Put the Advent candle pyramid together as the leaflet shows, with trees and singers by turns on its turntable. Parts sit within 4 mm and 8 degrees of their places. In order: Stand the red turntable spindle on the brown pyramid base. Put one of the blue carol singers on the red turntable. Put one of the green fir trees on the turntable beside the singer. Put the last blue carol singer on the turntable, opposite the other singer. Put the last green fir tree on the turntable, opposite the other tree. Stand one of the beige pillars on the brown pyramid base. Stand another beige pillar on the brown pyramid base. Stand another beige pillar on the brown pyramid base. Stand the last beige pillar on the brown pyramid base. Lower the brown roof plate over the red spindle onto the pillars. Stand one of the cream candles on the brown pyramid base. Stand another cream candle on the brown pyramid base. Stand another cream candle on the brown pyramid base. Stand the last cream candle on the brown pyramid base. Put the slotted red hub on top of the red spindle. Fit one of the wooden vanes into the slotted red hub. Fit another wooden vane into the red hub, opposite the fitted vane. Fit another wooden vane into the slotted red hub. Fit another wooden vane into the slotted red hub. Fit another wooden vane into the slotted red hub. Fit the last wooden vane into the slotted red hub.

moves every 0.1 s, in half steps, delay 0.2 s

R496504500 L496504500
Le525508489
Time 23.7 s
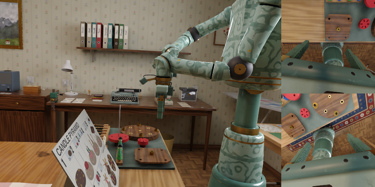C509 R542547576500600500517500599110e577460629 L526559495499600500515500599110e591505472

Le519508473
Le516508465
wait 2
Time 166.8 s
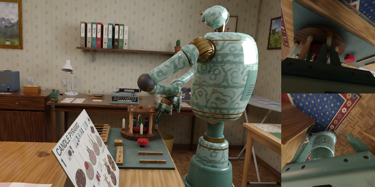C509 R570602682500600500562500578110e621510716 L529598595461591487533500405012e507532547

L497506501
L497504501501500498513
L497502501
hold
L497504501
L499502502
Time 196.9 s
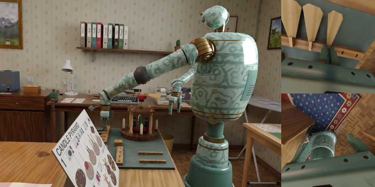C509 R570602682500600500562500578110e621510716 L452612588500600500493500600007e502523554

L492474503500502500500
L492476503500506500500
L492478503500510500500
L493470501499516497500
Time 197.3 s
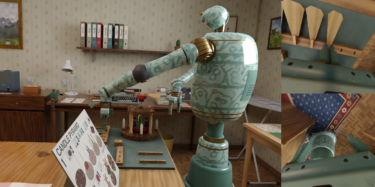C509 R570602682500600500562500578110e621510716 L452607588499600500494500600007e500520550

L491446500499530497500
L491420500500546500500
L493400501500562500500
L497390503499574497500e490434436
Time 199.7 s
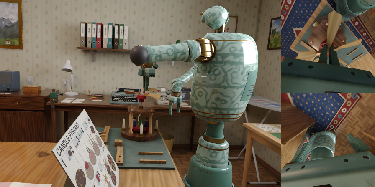C509 R570602682500600500562500578110e621510716 L511548598500600500556500417007e497499529

hold
L497506503504500495500
L498510504506500492500
L499510502
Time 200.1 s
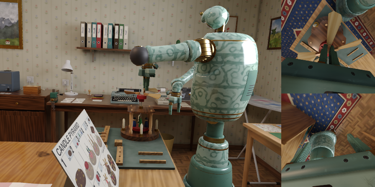C509 R570602682500600500562500578110e621510716 L511548598501600500556500417007e497499528

L499510502
L498512504
L498514504
L497514503
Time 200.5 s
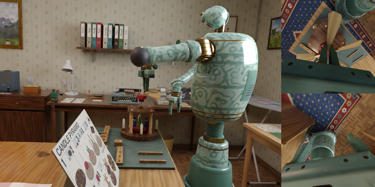C509 R570602682500600500562500578110e621510716 L511549598504600503556500417007e497500527

L497514503
L497514503
L497514501
L497514501
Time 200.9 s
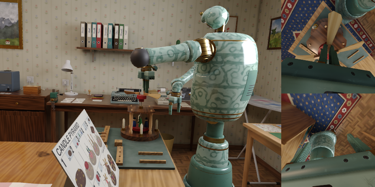C509 R570602682500600500562500578110e621510716 L511552598504600503556500417007e498501527

L497512503
L497508503501500498500
hold
hold
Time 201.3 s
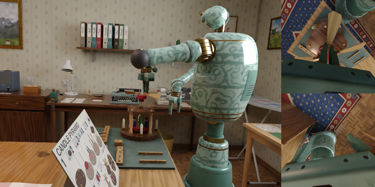C509 R570602682500600500562500578110e621510716 L511554598504600503556500417007e498502527

L497504503500500500510
L497500503500500500507
L497488503
L493476501
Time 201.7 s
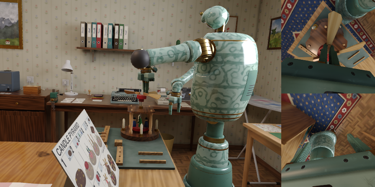C509 R570602682500600500562500578110e621510716 L511554598504600503556500417017e498502527

L480466495
L464462488
L446472479498502499500
L428490474498504499500
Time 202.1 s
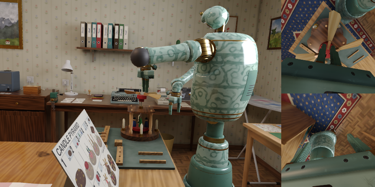C509 R570602682500600500562500578110e621510716 L509547597504600503556501417014e498498525

L413516469500512500500
L403540466499518502500
L403560466498520504500
L409574469498522504504
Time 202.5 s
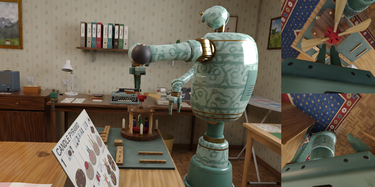C509 R570602682500600500562500578110e621510716 L496546592505600503552500415014e499498521

L414586471500526504500
L421592475500528504504
L428600475500526504500
L435604479500526504503
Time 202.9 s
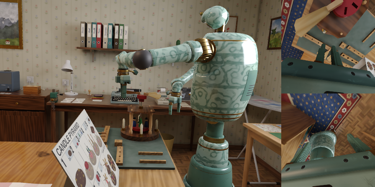C509 R570602682500600500562500578110e621510716 L475563584504600501535500406021e501506521

L438608482500526504500
L441608484499524506500
L446608484500520504500
L453598487500516504500
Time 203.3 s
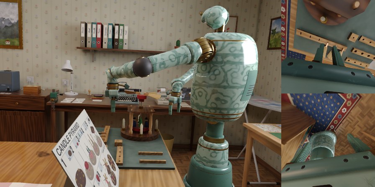C509 R570602682500600500562500578110e621510716 L462584579503600500516500401024e502516527

L464578492500510504500
L475556497
L484530501
hold
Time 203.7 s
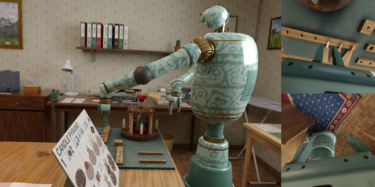C509 R570602682500600500562500578110e621510716 L454602576501600500507500400024e503523536

hold
hold
hold
hold
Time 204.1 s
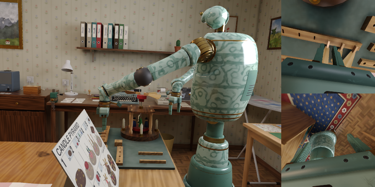C509 R570602682500600500562500578110e621510716 L453604576500600500507500400024e503524536

hold
L493508501
hold
L494506504
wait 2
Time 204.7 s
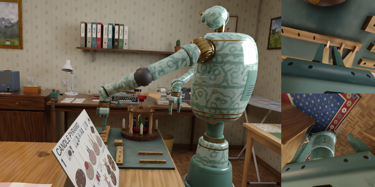C509 R570602682500600500562500578110e621510716 L453604576500600500506500400024e503524537

L495522502500500500496
L495538502500500500493
L493542501
L492534503
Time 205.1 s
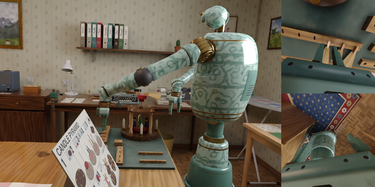C509 R570602682500600500562500578110e621510716 L454607576500600500506500400017e504525538

L492522503
L492512503501500503483
hold
L492506503500500500500
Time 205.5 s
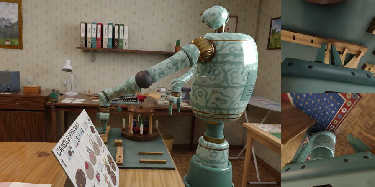C509 R570602682500600500562500578110e621510716 L454612576500600500506500400007e504527540

hold
L492504503
L494492504
L494480504
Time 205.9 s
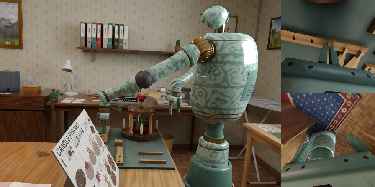C509 R570602682500600500562500578110e621510716 L454612576500600500507500400007e504527540

L494476504e495472454
L494476504
L498478504
L501476503
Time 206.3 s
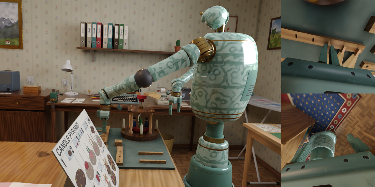C509 R570602682500600500562500578110e621510716 L453606576499600501506501400007e503524537

L506456507
L511434509501498498500
L517412510499492497500
L518398508499484497500
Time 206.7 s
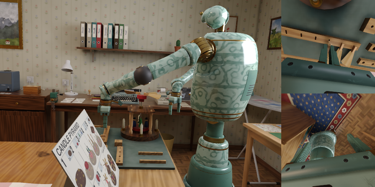C509 R570602682500600500562500578110e621510716 L455600577499600501507501400007e503521533

L518390504499478497500
L520392500499476497500
L528402502499476497500
L542418509499476497500
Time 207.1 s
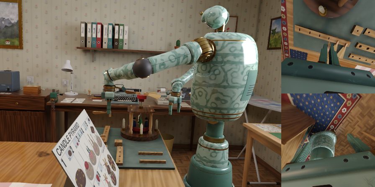C509 R570602682500600500562500578110e621510716 L460575578499600501519501402007e501509523

L561432520501474498500
L580442528501472498500
L594452535499472497500
L597462538499476497500
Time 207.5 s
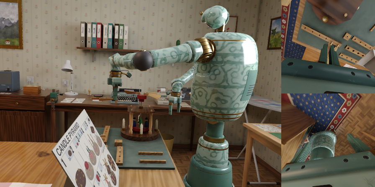C509 R570602682500600500562500578110e621510716 L472557580499600501537501407007e502502517

L594470539499478497500
L587478536499482497500
L564488529499488497500
L539496520499494497500
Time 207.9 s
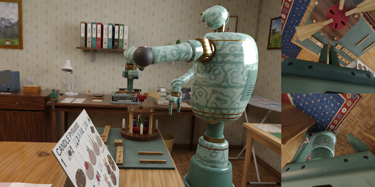C509 R570602682500600500562500578110e621510716 L492549587499600501553501415007e500499519

L519500511
hold
hold
hold
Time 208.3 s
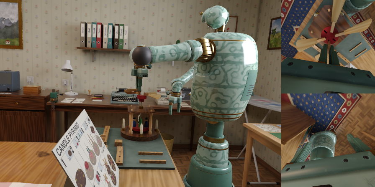C509 R570602682500600500562500578110e621510716 L501548590500600500556500417007e500499521

L496506505498500504500
L496508505492498512500
L497510503491498514500
L497508503495500506500
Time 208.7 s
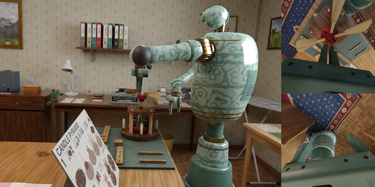C509 R570602682500600500562500578110e621510716 L500548590498600499556500417007e499499521

L497510503
L495512502
L495512502
L497512503
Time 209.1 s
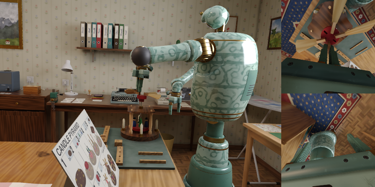C509 R570602682500600500562500578110e621510716 L500550590493600495556500417007e499500523

L497514501503500499500
L496514500504500495500
L494514499
L496514500502500496500
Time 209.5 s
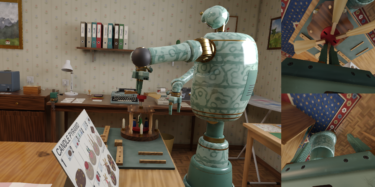C509 R570602682500600500562500578110e621510716 L500552590495600497556501417007e499501522

L495512502502500496500
L497508503
hold
hold
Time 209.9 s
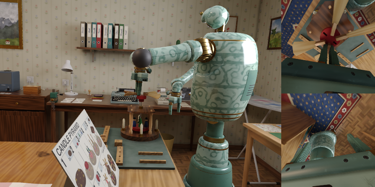C509 R570602682500600500562500578110e621510716 L500554590497600498556500417007e500501521

hold
L497504503500500500510
L497504503500500500507
hold
hold
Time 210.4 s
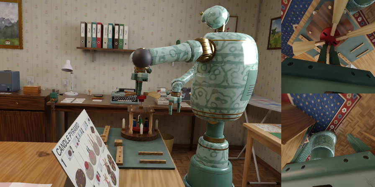C509 R570602682500600500562500578110e621510716 L500554590497600499556501417017e500501521

L497496501
L496480500
L486466496500502500500
L471458487500504500500
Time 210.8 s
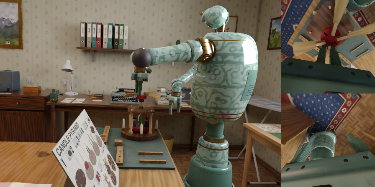C509 R570602682500600500562500578110e621510716 L500553590497600499556500417014e500500521

L452462476501508498500
L431472464501514498500
L418490458501516498500
L418514458500518500500
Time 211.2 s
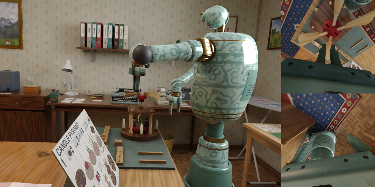C509 R570602682500600500562500578110e621510716 L493544586497600499552501415014e501496516

L419540460500520500500
L423566462500524500500
L432584466500526500505
L441598471500526500500
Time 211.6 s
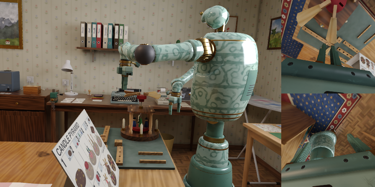C509 R570602682500600500562500578110e621510716 L476548577499600500540501408014e503499513

L450608475500524500508
L455612477502524501500e512522488
L459614479502524501500e510522493
L463614481502522501500
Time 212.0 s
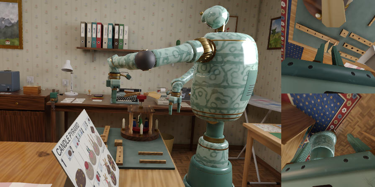C509 R570602682500600500562500578110e621510716 L465566571500600500524500403022e504504514

L466612482499516502500
L468608483499510502500
L475594488499504502503
L481570493
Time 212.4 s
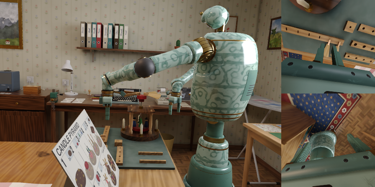C509 R570602682500600500562500578110e621510716 L457592566501600500508500400022e504515522

L486544498501500503500
L491524500
hold
hold
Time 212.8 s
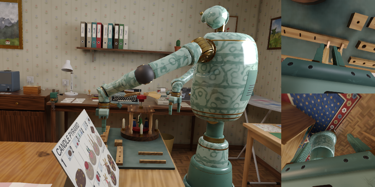C509 R570602682500600500562500578110e621510716 L455604564501600501507501400025e504520527

hold
hold
hold
L496522500500500500496
L494538499500500500492
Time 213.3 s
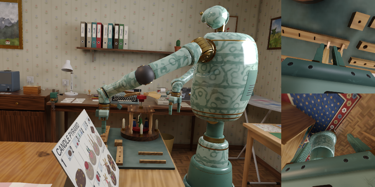C509 R570602682500600500562500578110e621510716 L455604564500600501507501400025e504520526

L493542501
L493534501
L495522502
L493510501499500502483
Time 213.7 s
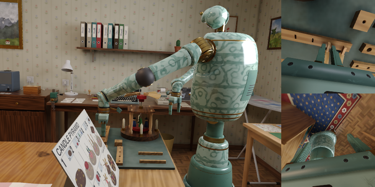C509 R570602682500600500562500578110e621510716 L455611564500600501507501400017e505524530

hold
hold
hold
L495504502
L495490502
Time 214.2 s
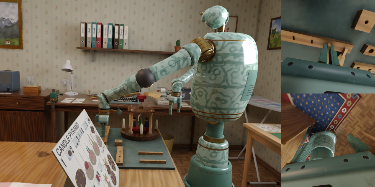C509 R570602682500600500562500578110e621510716 L455612564500600501507501400007e505524530

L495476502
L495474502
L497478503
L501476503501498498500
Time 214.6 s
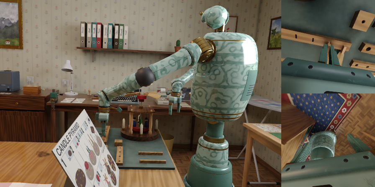C509 R570602682500600500562500578110e621510716 L455607564499600500507500400007e505522528

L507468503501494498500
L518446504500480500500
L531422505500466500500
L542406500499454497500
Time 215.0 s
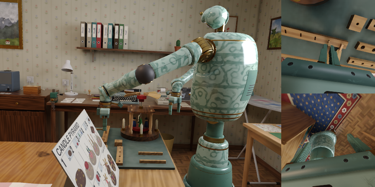C509 R570602682500600500562500578110e621510716 L456600564500600501510501401007e505519524

L552396493499444497500
L556396484499436497500
L559398477502430496500
L564406481502430496500
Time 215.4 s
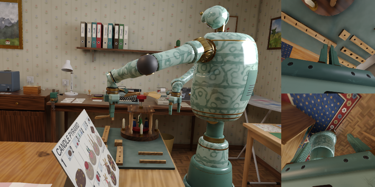C509 R570602682500600500562500578110e621510716 L468576562498600500551501414007e507504508

L567412493500432496500
L569428517500436496500
L571442542499440497500
L572456568499438497500
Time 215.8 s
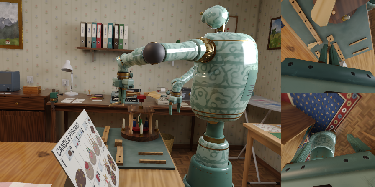C509 R570602682500600500562500578110e621510716 L483557561499600501586501448007e513494499

L571468585499438497500
L567476593499444497500e467510542
L558486589501452498500
L542494570501468498500
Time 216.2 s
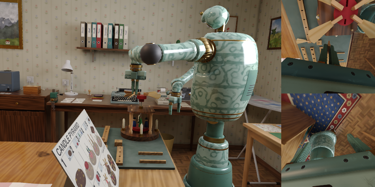C509 R570602682500600500562500578110e621510716 L499549576499600500599501490007e506497507

L527502547501482498500
L511504525
L500504509500496500500
hold
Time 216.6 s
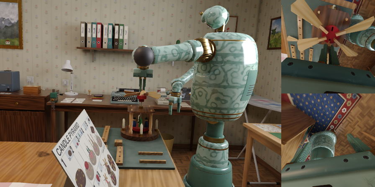C509 R570602682500600500562500578110e621510716 L506548587500600500600500506007e501499517

L497502503500500500500
hold
L497508503494500499500
L497512503487500499500
L498514504489500499500
